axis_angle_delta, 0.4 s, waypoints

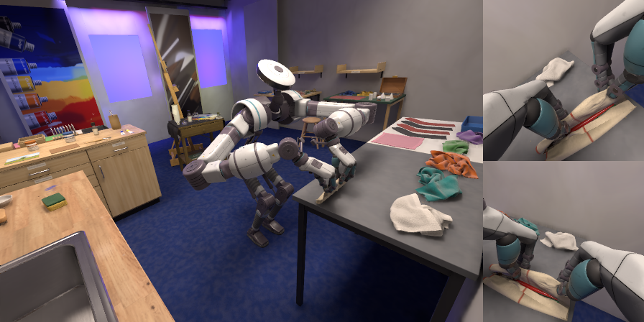R 691 -277 884, 5 37 -93, 99 12 10, 0, tips 21 47 154, 31 63 155, 6 60 154. L 685 -147 862, -5 0 -100, -100 -3 5, 0, tips 22 -48 154, 32 -64 155, 5 -60 154. Base. Camera 1107 -1068 1407, -72 57 -41, 65 76 -8

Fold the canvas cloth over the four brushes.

right position: -0.3 0.0 0.2; rotation: -0.98 -0.21 -0.04 0.8; thumb: 0.2 2.1 -0.8; index: -0.2 -1.4 -0.6; middle: 0.0 -0.5 -0.3
left position: -0.6 0.0 0.4; rotation: 0.41 -0.88 0.22 0.1; gripper: 0.0; thumb: 0.2 -2.1 -0.8; index: -0.2 1.5 -0.6; middle: 0.1 0.5 -0.3
